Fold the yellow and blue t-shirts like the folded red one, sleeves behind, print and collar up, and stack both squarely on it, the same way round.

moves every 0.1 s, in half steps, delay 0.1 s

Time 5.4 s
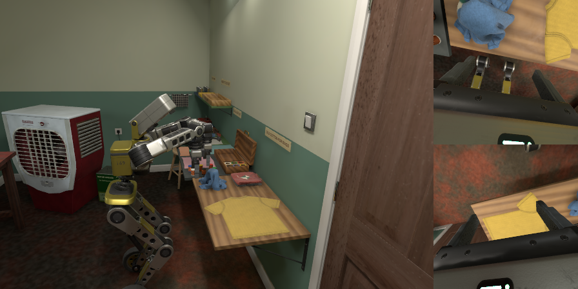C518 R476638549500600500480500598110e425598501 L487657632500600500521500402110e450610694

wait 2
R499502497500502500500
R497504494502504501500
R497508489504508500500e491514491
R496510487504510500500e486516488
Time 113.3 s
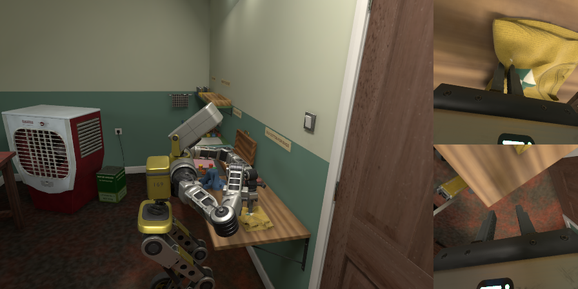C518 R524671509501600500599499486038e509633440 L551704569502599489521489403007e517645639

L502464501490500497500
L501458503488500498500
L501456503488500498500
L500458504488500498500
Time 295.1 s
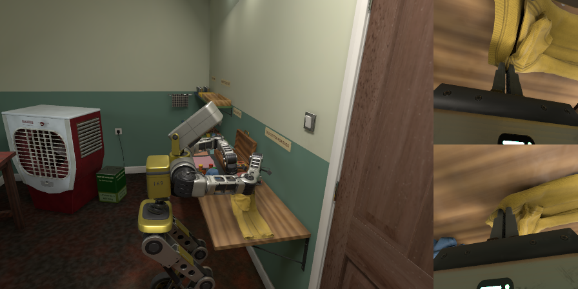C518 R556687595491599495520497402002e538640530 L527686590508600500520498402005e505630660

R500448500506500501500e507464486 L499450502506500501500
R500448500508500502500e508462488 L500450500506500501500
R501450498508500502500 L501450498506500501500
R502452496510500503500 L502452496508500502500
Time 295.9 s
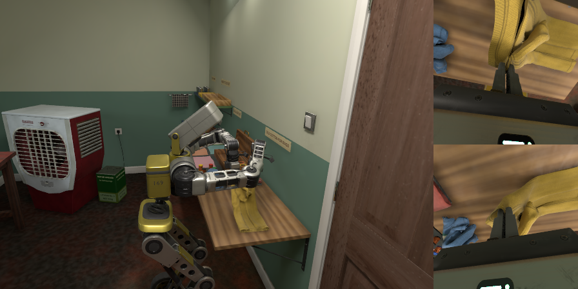C518 R556668594489599506520508402002e541629524 L528666590507600507521505402005e508620656

R501490498
hold
L500500500
hold
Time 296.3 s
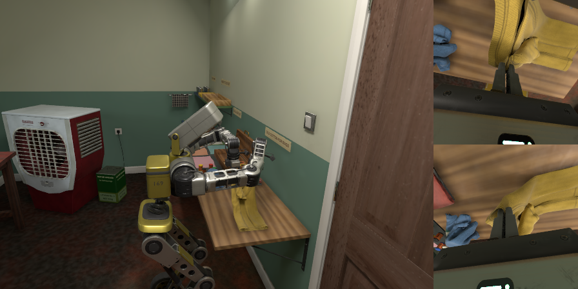C518 R556665594488599507520509402002e541628523 L528664589506599508521507402005e508617654

hold
hold
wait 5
R501496494503500499500 L501498494503500499500
R503492486504500500500 L501496485
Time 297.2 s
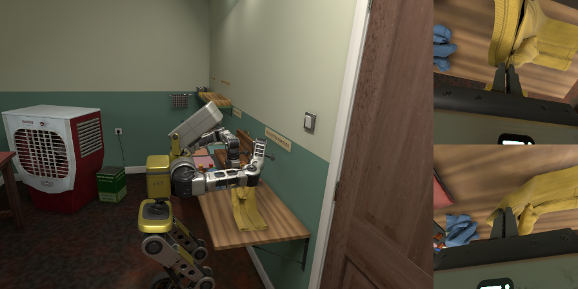C518 R556665594489599508520510402002e541628522 L528664589506599509521508402005e509617654

R505490473506500501500 L503494472504500500500
R506488467508498502500 L507492465504500500500e517472459
R506488458511498501500 L508492459506500501500e517462450
R506490454511500501500 L506492454508500502500e520470445
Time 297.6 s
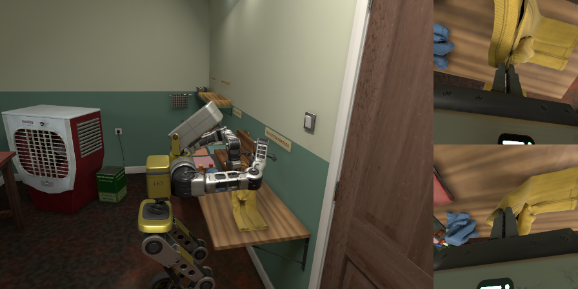C518 R557662587488598514521516403002e543629513 L529662582506599513520511403005e512612645

R508494454511500501500 L506496454508500502500e521484441
R507498456510500503500 L508498454507500499500e519490442
R506500458510500503500 L507500456507500499500e517494446
R506504458511500501500 L506504458506500501500e514496447
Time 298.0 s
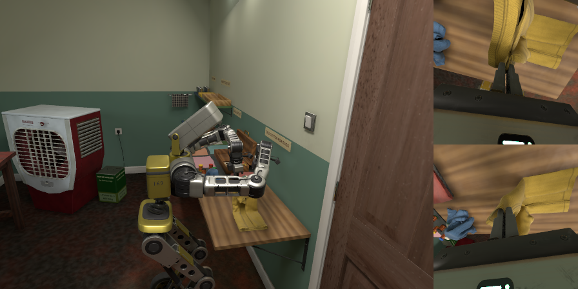C518 R558662578487597520520522405002e544631504 L530662573506598518520516403005e515609636

R507514461511500501500 L507514461506500501500
R506526463510500503500 L507524461504500500500
R507534465510500503500 L506532463504500500500
R505540464510500503500 L505538464504500502500
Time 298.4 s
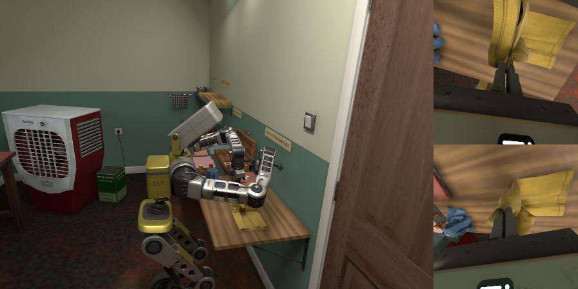C518 R560666570486595528520530407002e543636492 L532665564505597522520521404005e518610625

R505540464510500503500 L505542464504500502500
R507540465510500503500 L507542465504500500500
R506538467508500502500 L505538464
R504536466508500502500 L505536464
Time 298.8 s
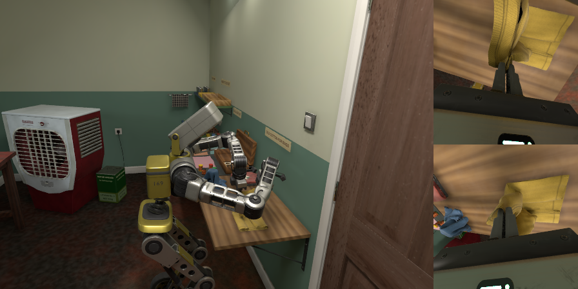C518 R561674562484593534519537409002e540643482 L533674556504597526520524405005e521614615

R504534466506500501500 L504536466502500501500
R506536467506500501500 L504536466
R506536467506500501500 L506536467
R506536467506500501500 L506536467
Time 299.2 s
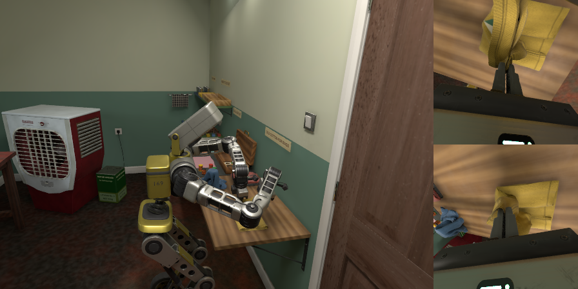C518 R562683554483590539519542411002e535649472 L534683548503596527520525405005e521620604

R504534471 L504534471
R504530475504500502500 L504528475
R504520484 L505520482501500498500
R502514488502500501500 L502514488
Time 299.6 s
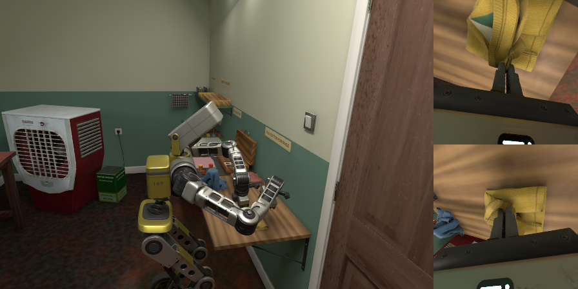C518 R563689549483589542518545412002e532651468 L535688543503596527520526405005e521623599

L499508493
hold
hold
hold
hold
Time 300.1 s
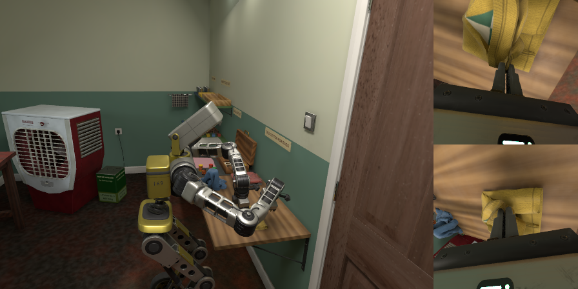C518 R563690548483589542518545413002e531652467 L535690542504596527521526406005e521624597

R503502495503500499500 L502502496
R504506488 L503504490
R505510482504500502500 L505510482499502502500
R505512478 L505514478497502501500
R506518476504500502500 L506518476496500500500
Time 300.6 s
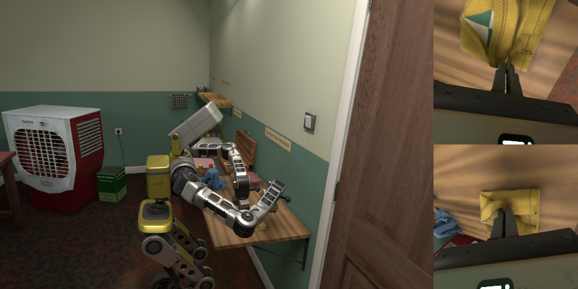C518 R564691546482588544518547413002e530653465 L536691540504596527520526405005e520625595

R506522476504500500500 L506522476496500500500
R507526479 L506528480496500500500e498534490
R504528484500500500500e494506495 L502530483494500499500e499550497
R501532489 L501530489e499546497
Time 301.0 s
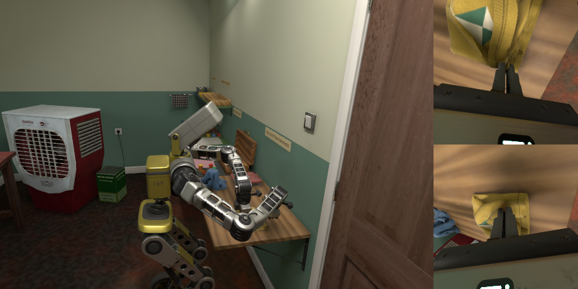C518 R565696541482587546518549415002e527654462 L537696535503597524520523405005e520630591

R502528492498500499500 L501526494496500498500e499536497
R500522496 L500522496
R501516498 L501514498
L501508498498500499500
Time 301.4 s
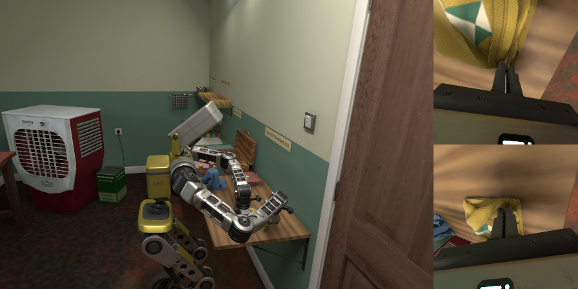C518 R565701539482588545518548414002e526656461 L537701533504598521520520404005e519638591

R500502500
hold
hold
R500500500497500501515 L500500500500500500497
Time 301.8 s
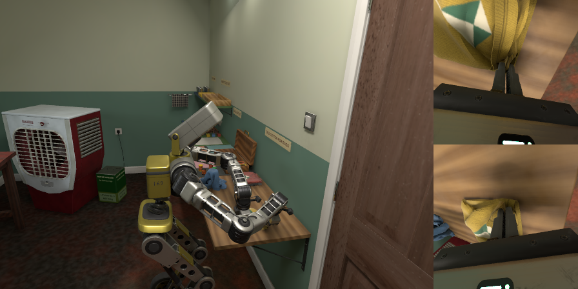C518 R565703539482588545519548414002e526656461 L537702533505598520520519404005e519638591

R500502500497500501507 L500500500499500502504
R500502500498500499500 L500502500497500501500
R501502498496500498504 L500502500496500500505
R501502498494500499500 L501502498494500499500
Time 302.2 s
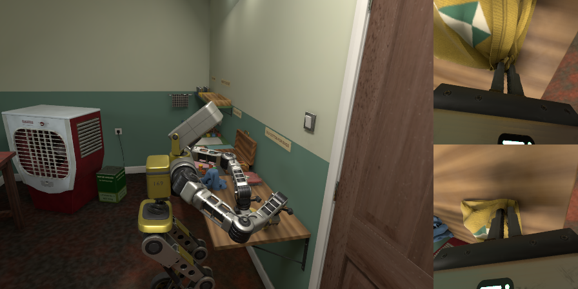C518 R565703539482588543519546413010e526656462 L537703533504598519520518404013e520638592

R501502498491500500500 L502504496490498497500
R502504492489500499500 L501504494488498496500
R502504488490500497500 L501504489486500497500
R503504486490500497500 L504504484484500496500
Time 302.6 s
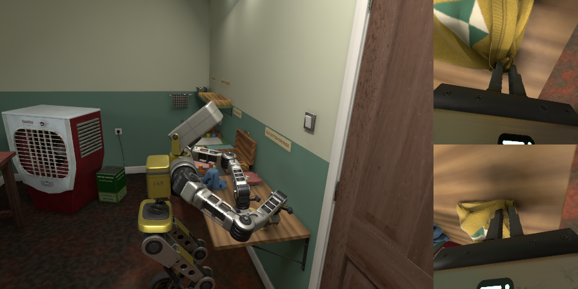C518 R566704537483592536519539410013e527655463 L537703531506599511521509403013e520639596

R504504484488500498500 L505504482484500496500
R503502481488500498500 L503504481483502498500
R503502481488500498500 L505504482483500498500
R505502482488500498500 L503504481484500496500
